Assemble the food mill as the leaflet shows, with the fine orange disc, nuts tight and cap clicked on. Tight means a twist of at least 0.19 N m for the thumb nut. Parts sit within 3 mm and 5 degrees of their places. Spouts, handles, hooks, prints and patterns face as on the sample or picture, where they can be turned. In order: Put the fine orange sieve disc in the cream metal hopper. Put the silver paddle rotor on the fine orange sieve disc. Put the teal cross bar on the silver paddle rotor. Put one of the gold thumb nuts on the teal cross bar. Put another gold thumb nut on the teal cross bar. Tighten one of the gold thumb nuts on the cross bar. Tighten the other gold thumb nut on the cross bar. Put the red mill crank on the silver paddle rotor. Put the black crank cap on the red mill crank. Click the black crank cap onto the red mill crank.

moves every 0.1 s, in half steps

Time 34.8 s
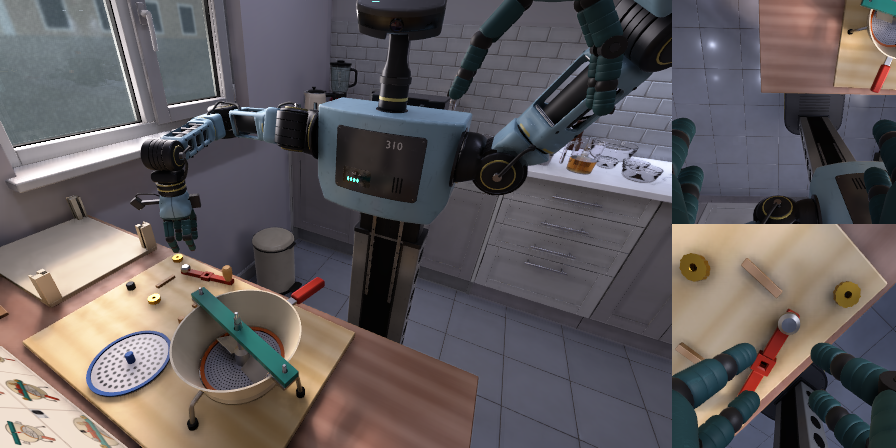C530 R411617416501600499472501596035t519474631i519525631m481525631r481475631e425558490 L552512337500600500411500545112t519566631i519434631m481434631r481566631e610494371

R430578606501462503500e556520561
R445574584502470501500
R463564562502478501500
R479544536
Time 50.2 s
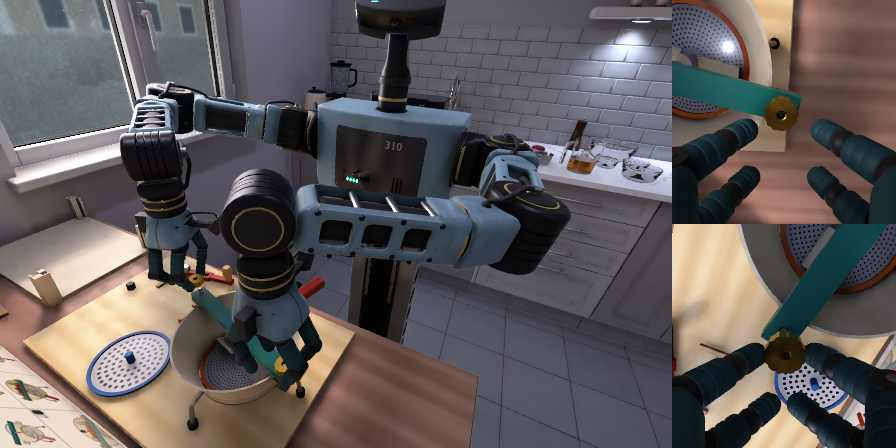C530 R440596357500600500493500400023t519481631i519520631m481510628r481490628e415539430 L486594314501600499590499456034t519525631i519475631m481475631r481525631e560550333

Rt500504499i500493498m500503501r500497501
Ri500494498m500504501r500496501
Rt500503499i500495499m500504501
hold
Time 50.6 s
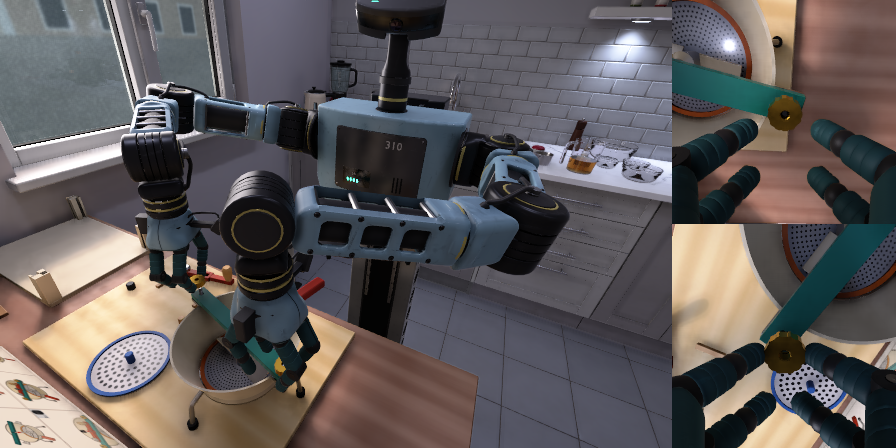C530 R440596357501600500495500400023t519481631i519520631m481513629r481486629e415539430 L486594314500600499590499456034t519525631i519475631m481475631r481525631e560550333

Rt500505498i500492498m500499500r500501500
Rt500506498i500490497m500496499r500503499
Rt500507498i500488496m500495498r500505499 L506500501
hold
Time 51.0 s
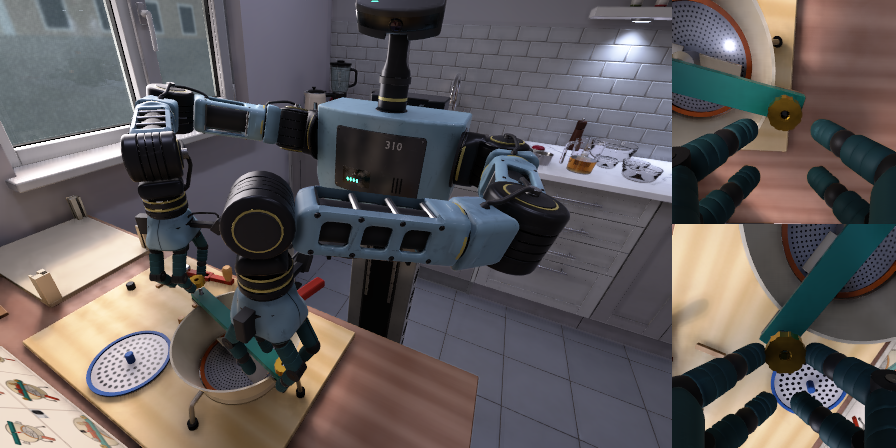C530 R440596357501600499495500400022t519482631i519520631m481511629r481488628e415539430 L486594314500600499590500456034t519525631i519475631m481475631r481525631e560550333

Rt500508498i500487496m500497499r500503499
Rt500507498i500489497m500499500r500501500
Rt500506499i500490498m500501501r500499501
Rt500505499i500492498m500504501r500496501
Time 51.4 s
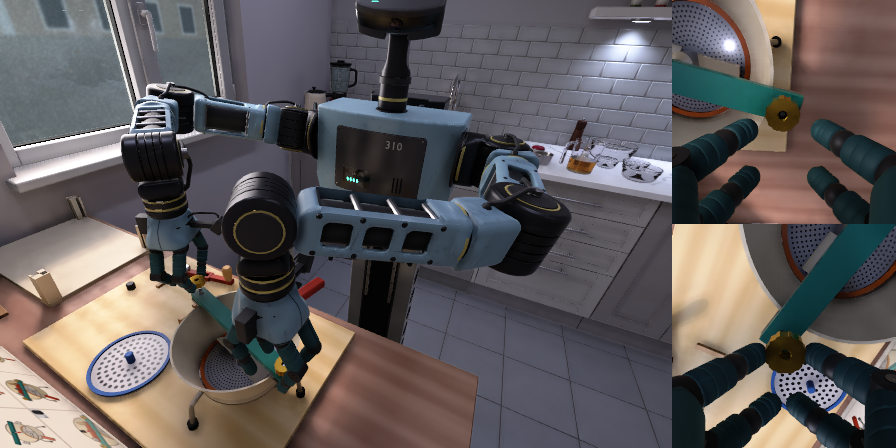C530 R440596357501600499495500400022t519482631i519520631m481509628r481490628e415539430 L486594314500600499590500456034t519525631i519475631m481475631r481525631e560550333

Rt500504499i500494498m500505501r500495501
R504500500500488500500t500503500i500495499m500506502r500494502 L504500502500488500500
R505502498500466500500t500502500i500496499 L510506503500462500500
R506506497500454500500t500502499r500497501 L512512504502446501500
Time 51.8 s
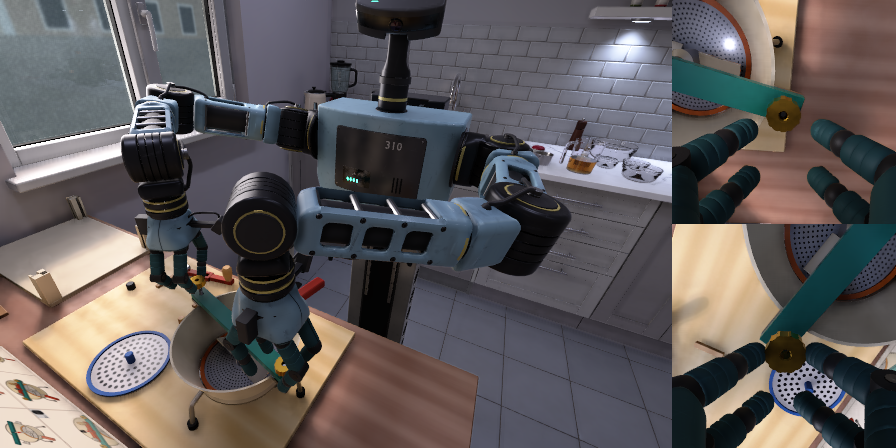C530 R440597357501600500500500400024t519481632i519521631m481515630r481485630e415539430 L486595314500600499592499461034t519525631i519475631m481475631r481525631e560550333

R504512497500462500500i500496499m500502501 L513520505502444501500
R504516497r500498500 L510526503502458501500
R502518501t500503499i500495499r500499500 L508528502500474500500
R502516501t500505499i500492498m500497499r500503499 L505524503
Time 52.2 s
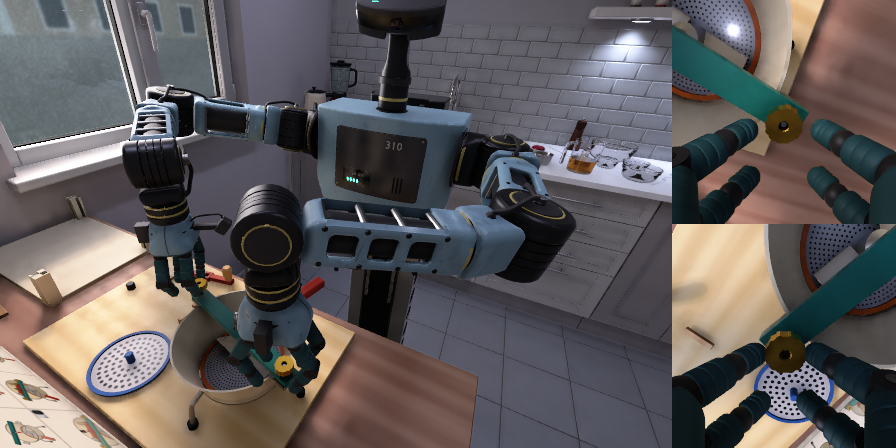C530 R440599356501600500516500401024t519481631i519521631m481517631r481483630e415541429 L488598315500600500599500486034t519525631i519475631m481475631r481525631e562553332

Rt500506498i500490497m500494498r500506498 L504516502
hold
R504500502t500504499i500493498m500500499r500501500
Rm500502500r500498501
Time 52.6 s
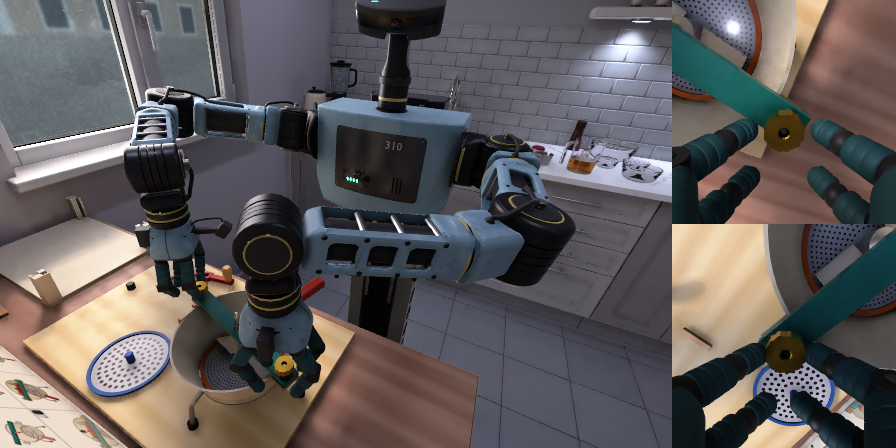C530 R440600356501600500517500401023t519482631i519521631m481512629r481487629e415541429 L488600315500600500599500488034t519525631i519475631m481475631r481525631e562553332

Ri500494498
Rt500503499m500502501
hold
Rr500499500
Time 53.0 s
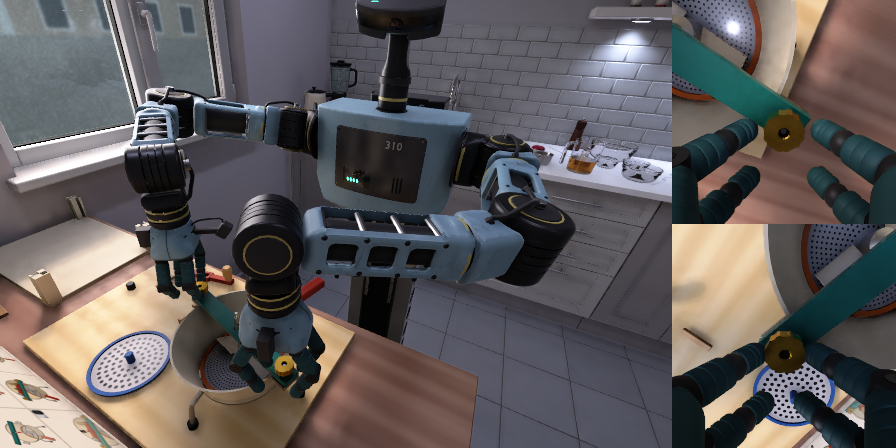C530 R440600356501600500517500401023t519481631i519520631m481515630r481485630e415541429 L488601315500600500599500488034t519525631i519475631m481475631r481525631e562554332

R504498502t500504499
hold
Rm500499500
Rr500501500
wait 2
R504498502501502503500 L503500499500502500500t500495500i500505500m500505500r500495500
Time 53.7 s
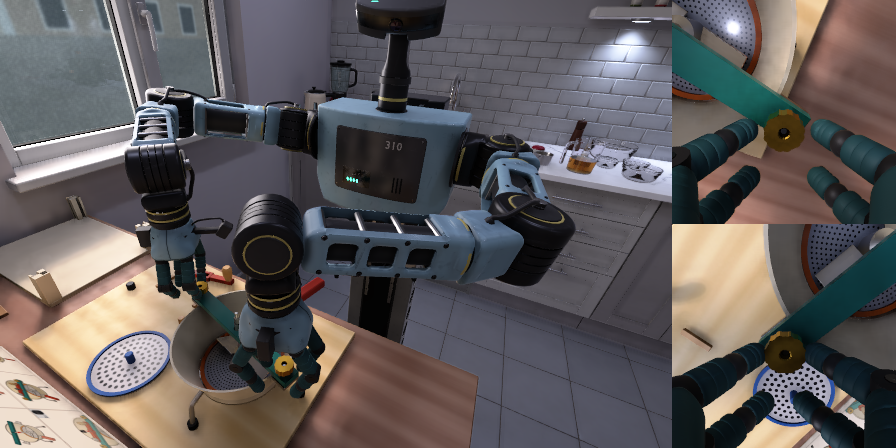C530 R441600357501600500517500401023t519481631i519521631m481514630r481485630e415541429 L488600315500600500599500488034t519525631i519475631m481475631r481525631e562554332

R504498500501504503500 L503502499500504500500
Lt500495500i500505500m500505500r500495500
R505498503502510501500m500501500r500499500 L502500501500512500500t500496500i500505500m500505500r500495500
R504498509500550500500 L495498504500550500500t500493498i500511497m500511497r500489497
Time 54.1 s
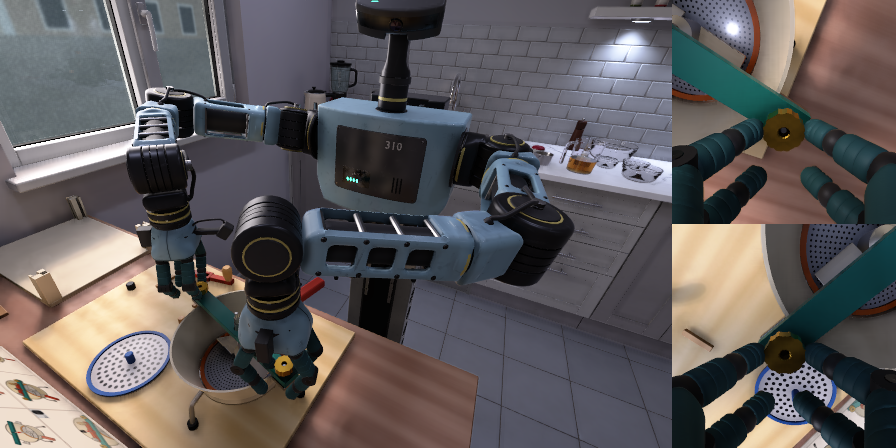C530 R441600356500600500514500401023t519481631i519520631m481514630r481485630e415541429 L488601314500600500599500485024t519520631i519480631m481481631r481519631e562554332

R505498516500596500500 L489498508500598500500t500484494i500524490m500523490r500477490
R509498522499634502500e497492514 L485498512500636500500t500479490i500532483m500528484r500472484
R512498524499654502500e497490514 L485498517502654501500t500483493i500526487m500517491r500483491
R519498523499662502500m500499500r500501500e499488511 L486498522502662501500t500485494i500524490m500510496r500490496
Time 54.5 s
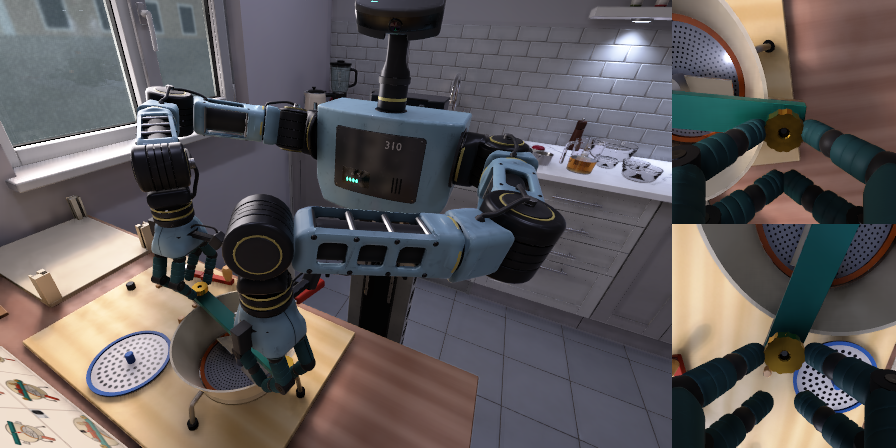C530 R441601359500600500458500409023t519481631i519520631m481515630r481485630e415540431 L485601316501600500574500433019t519517630i519482631m481495626r481505626e560553333

R523498521500664500500e500492504 L492498525502664501500t500487496i500521492m500507498r500493498
R526498516500664500500e502490501 L497498528499666502500t500488496i500519493m500505498r500495498
R527498509500664500500e504492493 L501498528499664502500t500489497i500517494m500503499r500497499
R529498504499664502500e505490489 L509498527500664500500t500491498i500513496m500501500r500499500
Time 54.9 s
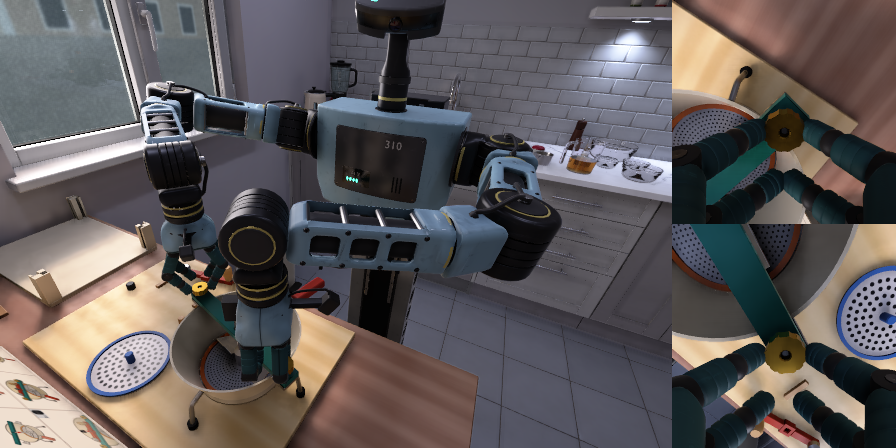C530 R444601362500600501403500474023t519481631i519521631m481514630r481485630e415539432 L484601319500600500495500400020t519518631i519482631m481494627r481506627e559553333

R530498499499664502500t500503499m500501500r500499500e507486486 L514498525500664500500t500493498i500510497m500498501r500502501
R528498494499664502500i500495498m500502500r500498500 L519498523500666500500t500494498i500508497m500496501r500504501
R526498489500664500500i500496499 L524498519502666501500t500495499i500506498m500495502r500505502
R522498484500664500500i500495499m500501500r500499500 L527498514502666501500t500496499i500505499m500495502r500505502
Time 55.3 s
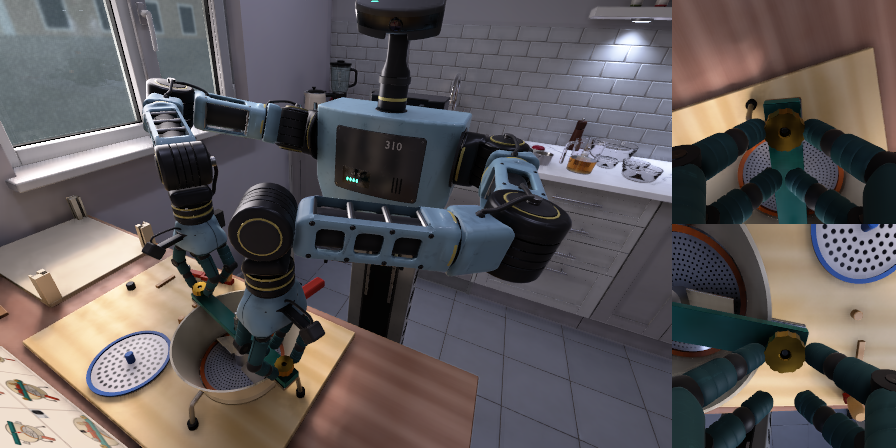C530 R448601361500600501418499558023t518481631i519521631m481515630r481484630e416537429 L486601323500600500420500440021t519519631i519481631m481490628r481510628e562553332

R516498481499666502500t500506498i500491497m500497499r500503499 L529500508500664500500m500496502r500504502
R511498479499666502500t500507498i500489497m500495499r500505499e514484473 L529500504500664500500t500496499i500504499m500497501r500503501
R507498477499666502500r500505499 L529500497500664500500
R501498476499664502500i500491497m500497499 L527500491500664500500t500497499m500498500r500502500
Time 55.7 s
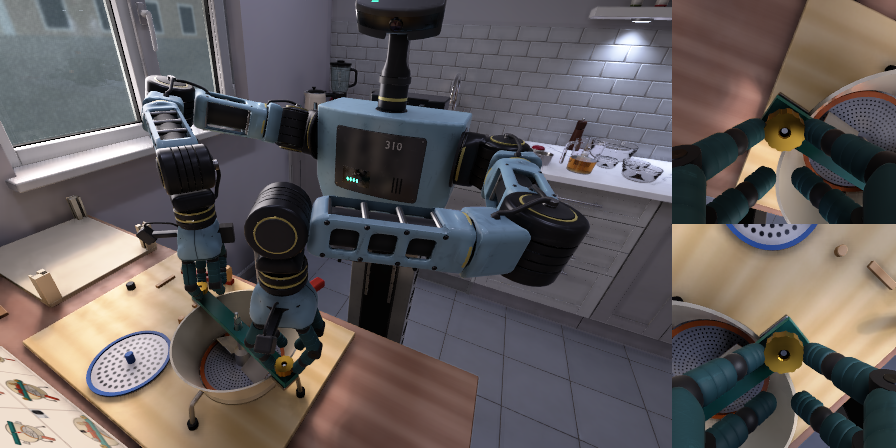C530 R450601357500600501493499600022t518481631i519519631m481512629r481488629e418535426 L489601324500600500403500524022t519519631i519481631m481487630r481513630e566553331

R496498478499664502500t500506498i500494498m500501500r500499500 L524500488500664500500
R490498479499664502500t500505499i500495499m500503501r500497501e511486483 L522500484500666500500t500496499m500500499
R486498484500664500500t500504499i499496499m500504501r500496501e509488487 L517498480500666500500t500494498i500508497m500503499r500497499
R482498486500666500500t501503499i499497499m500504501r500496501e509484491 L512498477500666500500t500492497i500511496m500506498r500494498
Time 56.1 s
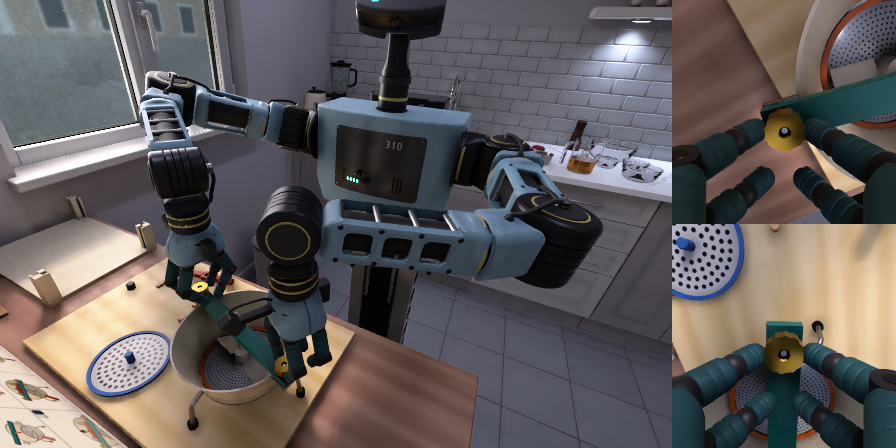C530 R449601354500600500572500570022t518481631i519519631m481513629r481486629e419533423 L493601321500600500457500590022t519519631i519481631m481486630r481514630e569552330

R480498492500666500500i499498499 L506498476500664500500t500491497i500512496m500507498r500493497
R479498498499666502500i499497499 L501498476500664500500
R478498504499664502500t500506498i499494498m500498499r500502499 L494498477500664500500r500497499
R478498509499664502500t500508497i499491497m500494498r500506498 L490500481500666500500t500493498i500511496m500499500r500500501
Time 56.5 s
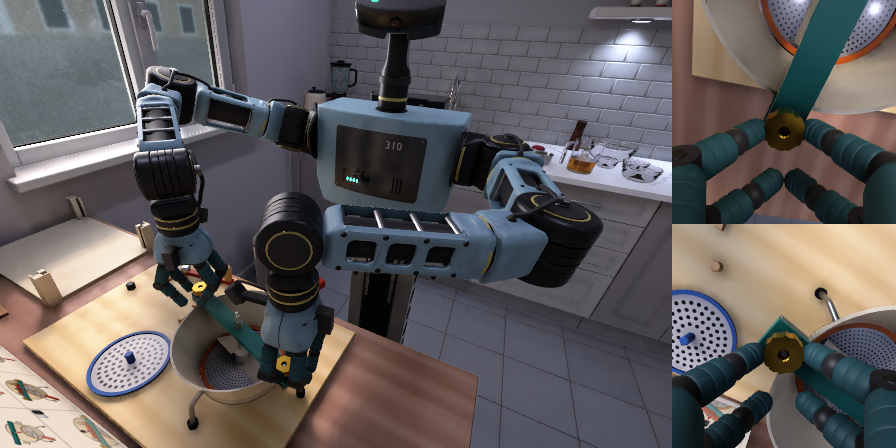C530 R445601353500600500599500489023t519481631i519520631m481515630r481484630e420531424 L493601317500600500541500591021t519518631i519482631m481492628r481508627e568552330

R480498512499656502500t500506499i499492498m500495499r500505499e502486510 L486500484500658500500t500495499i500508498r500501501
R487498511500618500500t500502499i500498499m500500501r500500501 L489498490500620500500t500498500i500503499m500499500r500501500
R496496507500566500500t500498500i500502500m500505501r500495501 L496498495500566500500t500501500i500499500
R507498499500486500500t500496500i500504500m500508501r500492501 L505498503500486500500t500503500i500497500m500498500r500503500
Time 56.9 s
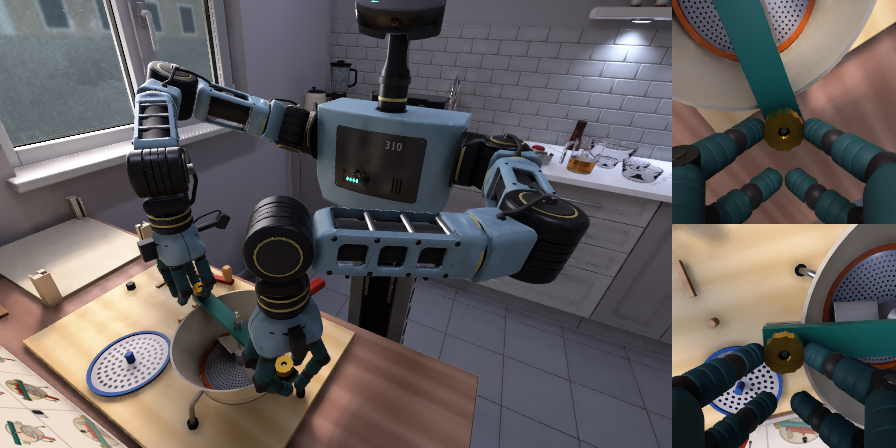C530 R442601354500600500569500428024t518480631i519520631m481513629r481486630e420529426 L490601315501600500590499543023t519519631i519480631m481491628r481509628e565552331

R515498492500416500500t500495500i500505500m500508500r500492500 L515500510499416502500t500505500i500495500m500495501r500505500
R522498491500368500500i500503500 L519500516499368502500t500506500i500494500m500488502r500511502
R526498493500346500500m500505501r500496501 L519500521500344500500t500503499i500497499m500488502r500511502
R528498499500338500500m500504501r500497501e503508486 L514498525500338500500t500501500i500499500m500490502r500510503
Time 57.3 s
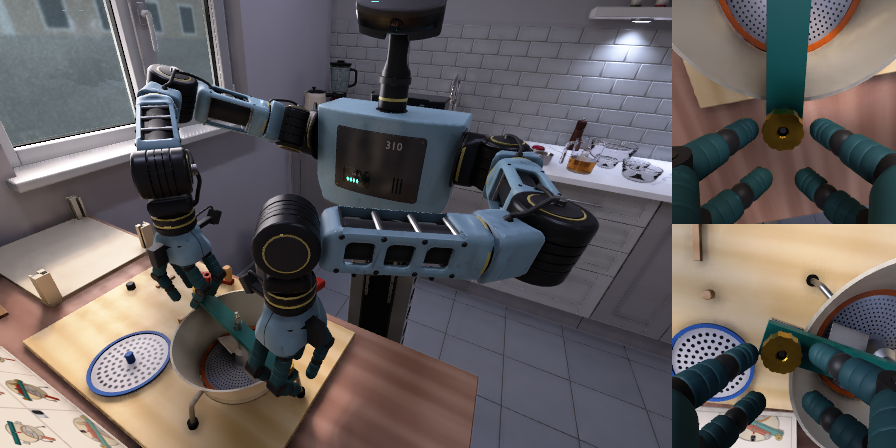C530 R445600353500600500596500473032t518476631i519524631m481521630r481479630e420531424 L492601317500600500556500583034t519525631i519475631m481482630r481517629e568552330

R528500503500336500500r500497501 L509498527500334500500
R525500508500334500500m500502501 L503498529500334500500m500496501r500504501
R524500515500334500500 L498498526500334500500
R521498520500334500500 L492498525500334500500
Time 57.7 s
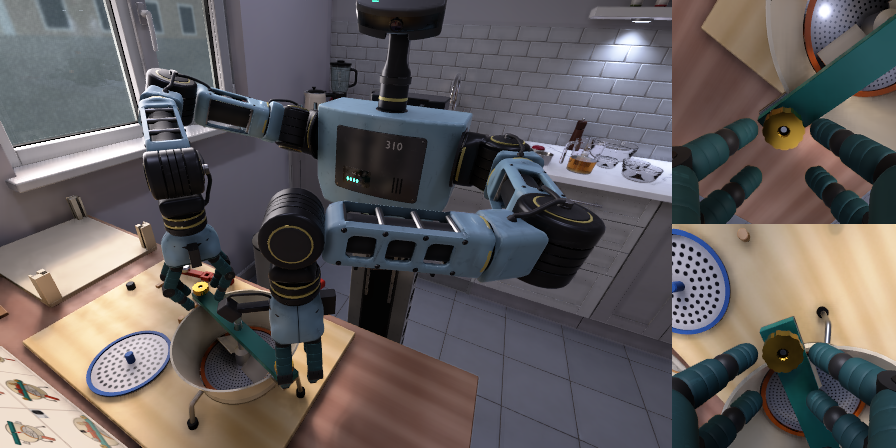C530 R448601353500600500582500557033t518475631i519524631m481524631r481476631e419533423 L493601320500600500471500596034t519525631i519475631m481476631r481524631e569552330

R517498524500334500500 L486498522500334500500
R511498526500334500500e491512513 L481500519500334500500
R506500528501334498500e492508516 L479500514500334500500
R500500527500334500500 L478500509500334500500
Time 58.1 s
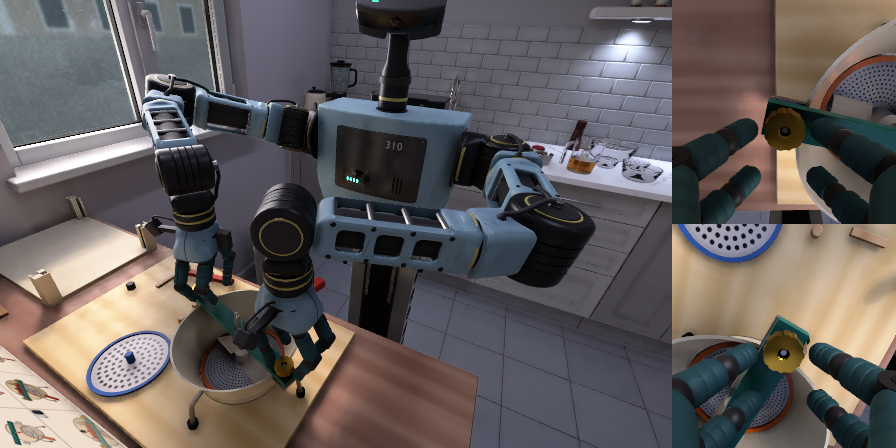C530 R450601357500600500507500600033t518475631i519524631m481524631r481476631e418535426 L490601323500600500408500538034t519525631i519475631m481476631r481524631e566553330

R495498527500334500500 L476498503500334500500
R490498524500334500500 L477498497500334500500
R485498519500334500500 L480498492500334500500
R480500517502336501500e492512516 L482498486498334499500
